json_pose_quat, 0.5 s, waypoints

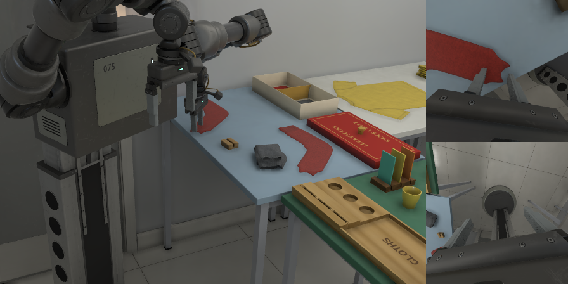R 314 -36 380, 0 0 -100, 0 -100 0, 110. L -122 557 26, -3 10 -99, 29 -95 -10, 45. Base. Camera 1056 -813 822, -56 70 -43, 77 64 3
{"right": {"position": [0.314, -0.036, 0.380], "rotation": [0.000, -1.000, 0.000, 0.000], "gripper": 0.110}, "left": {"position": [-0.122, 0.557, 0.026], "rotation": [0.051, -0.988, -0.145, 0.006], "gripper": 0.045}, "base": [0.000, 0.000, 0.000]}

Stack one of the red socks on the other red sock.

{"right": {"position": [0.315, -0.036, 0.380]}, "left": {"position": [-0.125, 0.565, 0.014], "rotation": [0.051, -0.988, -0.145, 0.007], "gripper": 0.017}}
